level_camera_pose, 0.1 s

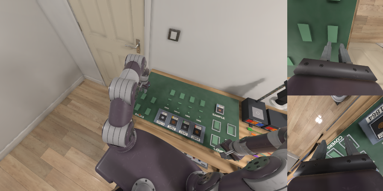R 483 770 93, 0 100 0, -52 0 86, 57. L -1 782 574, 0 100 1, -84 -1 54, 27. Base. Head 31 56. Camera 1650, 0 83 56, 100 0 0
R621693273500600500448500586057 L500695393500600501416499554027 B500500500 E500500

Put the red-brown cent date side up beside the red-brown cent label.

R621692273500600500448500586057 B510487537
